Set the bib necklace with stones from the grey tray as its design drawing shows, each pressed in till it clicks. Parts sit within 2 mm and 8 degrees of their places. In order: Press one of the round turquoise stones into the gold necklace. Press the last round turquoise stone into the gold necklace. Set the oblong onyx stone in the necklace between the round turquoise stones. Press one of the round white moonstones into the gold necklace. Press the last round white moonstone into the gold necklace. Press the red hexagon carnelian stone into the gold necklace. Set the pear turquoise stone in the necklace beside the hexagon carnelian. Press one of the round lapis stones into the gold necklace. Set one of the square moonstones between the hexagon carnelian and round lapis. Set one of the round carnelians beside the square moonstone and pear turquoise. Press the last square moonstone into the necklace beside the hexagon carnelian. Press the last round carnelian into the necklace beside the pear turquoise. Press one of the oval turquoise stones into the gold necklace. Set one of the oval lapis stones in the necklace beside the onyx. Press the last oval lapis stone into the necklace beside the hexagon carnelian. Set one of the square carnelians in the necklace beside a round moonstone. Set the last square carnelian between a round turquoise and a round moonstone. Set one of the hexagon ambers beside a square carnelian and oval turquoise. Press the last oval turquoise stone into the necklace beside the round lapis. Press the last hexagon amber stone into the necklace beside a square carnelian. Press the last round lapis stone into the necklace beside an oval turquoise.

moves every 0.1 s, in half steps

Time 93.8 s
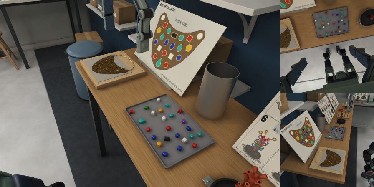C540 R493544351501600500557500418138e427445299

hold
B503503500
B511510500
B520518500
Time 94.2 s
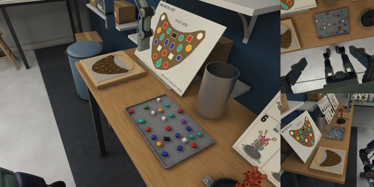C540 R493543354501600501557500418138e427444302

B526524500
B529526500
B526524500
B519517500
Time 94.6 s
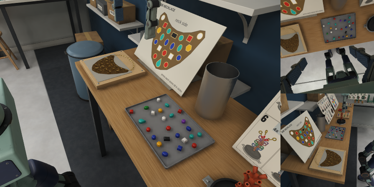C540 R497544371501600500557500418138e431445317

B509508500
hold
hold
hold
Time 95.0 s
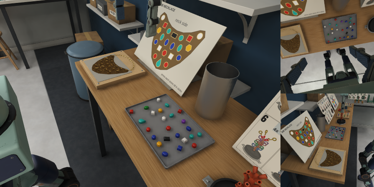C540 R497544372501600500557500418138e432445320

hold
hold
R508510494500500500460
R517524488500498500460
R531538482500496500460
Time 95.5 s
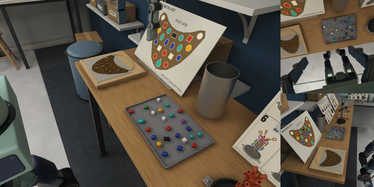C540 R499546370501600500557500418128e433445321

R540548476500494500460
R550562468500492500460
R556572464500492500460
R560576462500492500460
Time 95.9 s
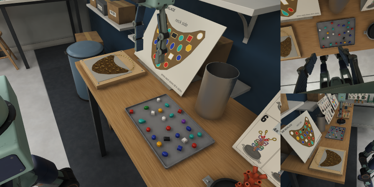C540 R510559364500600500562500421071e441448327

R562576460500492500460
R562578460501492498462
R563578462501492498500
R562576463501492498500
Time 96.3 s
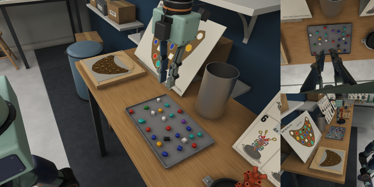C540 R523576355500600500566500425019e456454333

R562576463501492498500
R560576462501492498500
R559578461500490500500
R554574467498490499500
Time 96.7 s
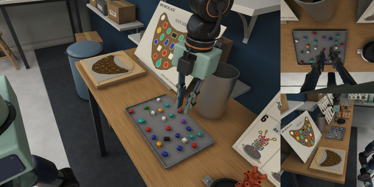C540 R536593346499600500571501430019e472465334

R546570473500492497500
R534562478501494498500
R523550485501494498500
R512534492
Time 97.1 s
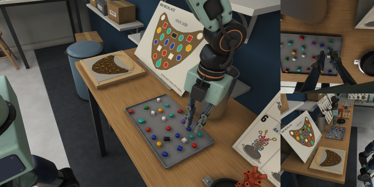C540 R544606341499600500575501434019e483475333

R505520497500498497500
R502510501
R499506502
hold
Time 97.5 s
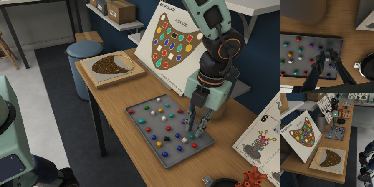C540 R545610341500600500576500435019e485476334

hold
hold
R498502496
R498504493498498499500
R499508494
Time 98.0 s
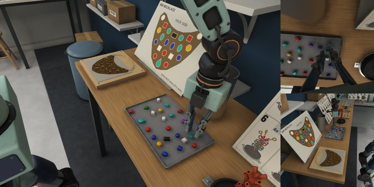C540 R545611340501600500576499435019e485476333

R498510499
R500512500
R500512500
R502512501
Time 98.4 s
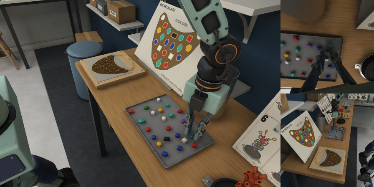C540 R544613340501600499576499435019e486478334

R502508501
R500506500
hold
R500502500501500498481
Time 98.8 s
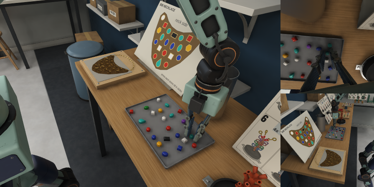C540 R544615340501600499576499435019e486478334

R500500500
R500500500500500500500
hold
hold
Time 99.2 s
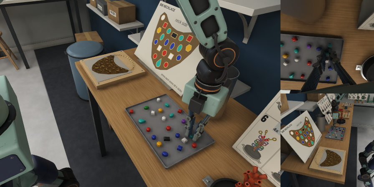C540 R545615340501600500576499435013e486478334

hold
hold
hold
R500492500
R500484500
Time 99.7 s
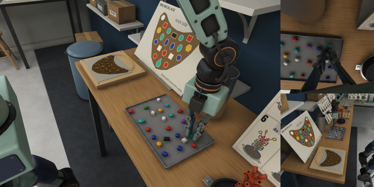C540 R545614340501600500576499435012e486478334

R498476499
R497470500
R490466512
R480466527
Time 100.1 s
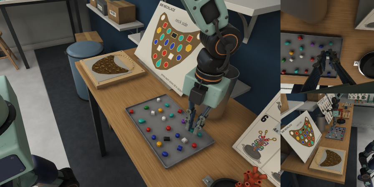C540 R543607342501600500576499435012e483474333

R466468547499496502500
R456468562499494502500
R444472573500494500500
R438474581500494500500e449476536
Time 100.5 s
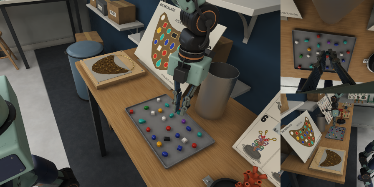C540 R533600356501600500579499438012e474468338

R436474587499492502500e450480539
R438476587499490502500e455484533
R437480585502490501500e456486528
R436480587502492501500e457490527
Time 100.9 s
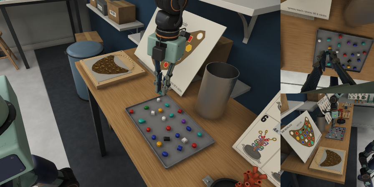C540 R519595375501600500583499444012e463464346

R434484588502492501500
R437488588500490500500
R436490587499490502500
R436492587500492503500
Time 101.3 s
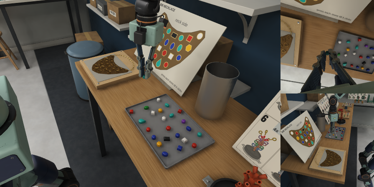C540 R505593395501600499586499450012e455464352

R436498587502492501500
R436500587500492500500
R434504588500492500500
R437508588502490501500
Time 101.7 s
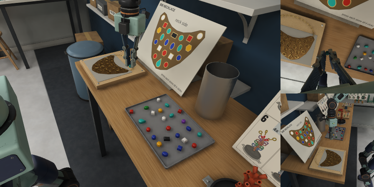C540 R491593414500600499589499455012e449467360

R437510588502490501500
R436512587502492501500
R434514588503492500500
R437516585503492500500
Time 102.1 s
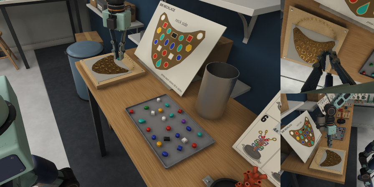C540 R477596433500600500592500461012e444473370

R442520579500492500500e472542547
R448526571500492500500
R460530555502494501500
R474530538502494501500
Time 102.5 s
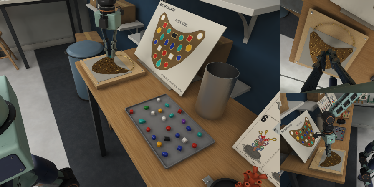C540 R467601447500600499594500466012e439483379

R485526521
R494520508
R499512502
hold
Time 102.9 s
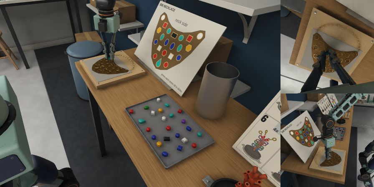C540 R465605449500600500594500467012e439486382

hold
hold
R503502503501500498500
R505504507
R505506509501500498500
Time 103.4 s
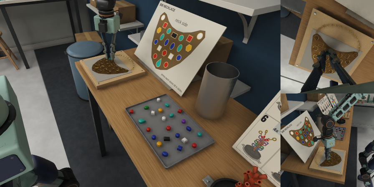C540 R466606450500600500594500467012e439487382

R504504508501500498500
R502506504
R502510501
R502512501
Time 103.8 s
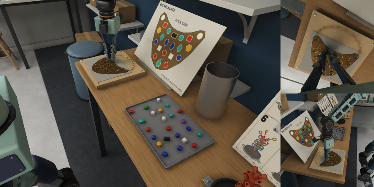C540 R466607451501600501594499467012e439488383

R500510500
R500508500
R500508500
R500508500
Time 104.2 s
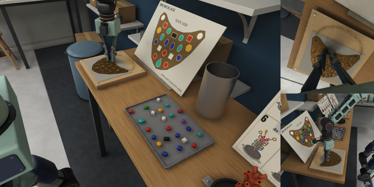C540 R466609451501600501595499467012e439489383

R500512500
R500518500
R500522500
R500526500
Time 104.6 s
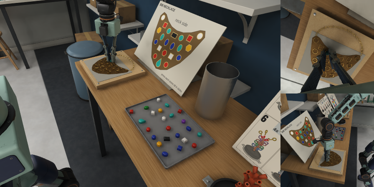C540 R466609451501600501595499467012e439490384

R502528501
hold
hold
R501516498
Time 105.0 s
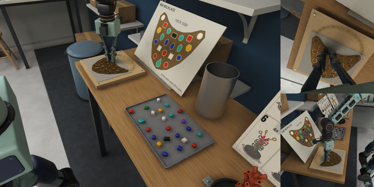C540 R466610451501600501595499467012e439490384

R501506498
R501500498
R501496498
hold
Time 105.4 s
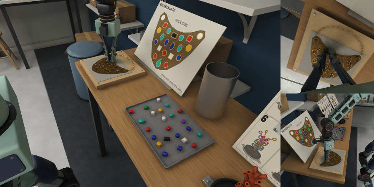C540 R466610451501600501594499467012e439490383

hold
R500498500500500500510
R501500498500500500505
hold
hold
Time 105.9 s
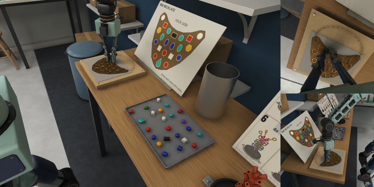C540 R467610451501600501594499467017e439489383

R499500502
hold
R500498500
R500496500
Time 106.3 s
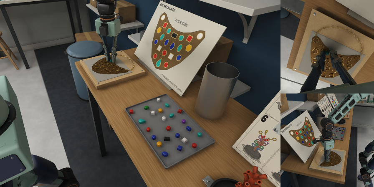C540 R466609451501600501594499467017e439489383

R500488500
R501482498
R510474488
R520470473
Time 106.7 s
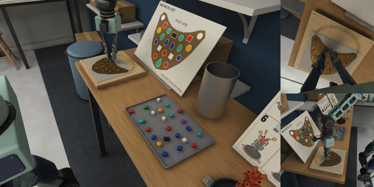C540 R467606450501600501594499467017e439487382

R534470456500502500500
R546474442500504500500
R557478428500506500500
R561480423498506499500
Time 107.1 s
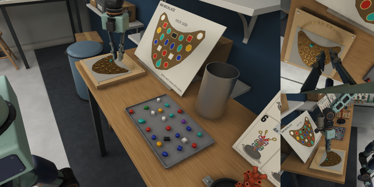C540 R478599436501600501593499464017e443478374

R564482420498508499500
R563482418499508502500
R563484418499508502500
R565486419498508499500e521476465
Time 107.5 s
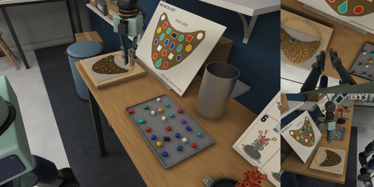C540 R491596420501600501591500459017e449470364

R564490420498508499500e520480467
R565492419500508500500e525484466
R565496419499508502500e528490466
R566496417497508500500
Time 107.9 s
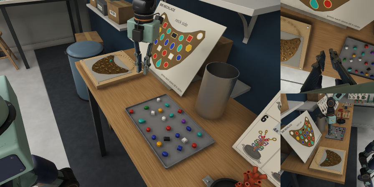C540 R506594400501600501588499453017e455466357

R565500419498508499500
R565502419500508500500
R566504417500508500500
R565504419500508500500
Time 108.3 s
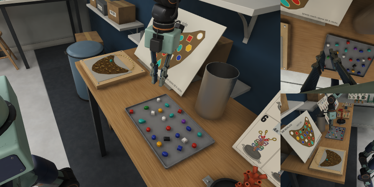C540 R521594382501600501585499448017e462466349

R565504419498508499500
R565506419498508499500
R565508419500508500500
R566510417500510500500
